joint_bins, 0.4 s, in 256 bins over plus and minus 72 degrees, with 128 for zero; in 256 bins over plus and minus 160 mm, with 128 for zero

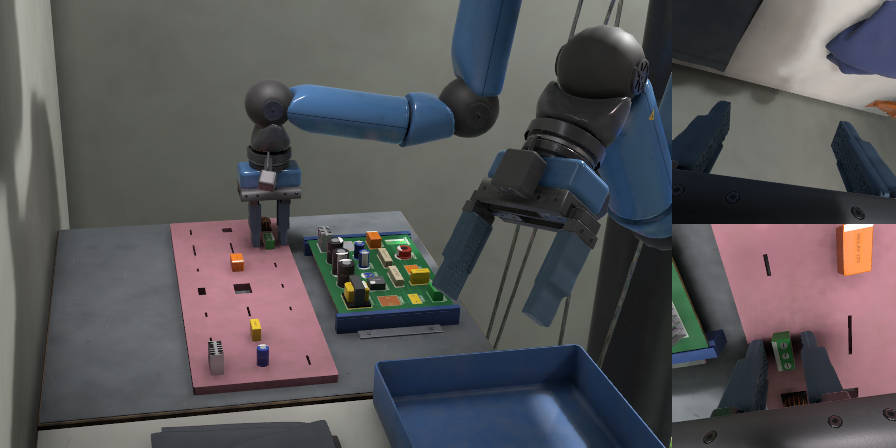R joints 22 -1 101 0 -100 89, 403 -344 29, 0 0 -100, 93 -36 0, 33. L joints 17 20 118 0 -94 -17, 607 379 315, 65 20 -73, -7 98 20, 94. Torso joints 735. Base. Camera 1129 908 700, -52 -75 -41, -83 55 3

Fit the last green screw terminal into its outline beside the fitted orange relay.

128 128 128 128 128 128 29 128 128 128 128 128 128 255 128 128 128 128
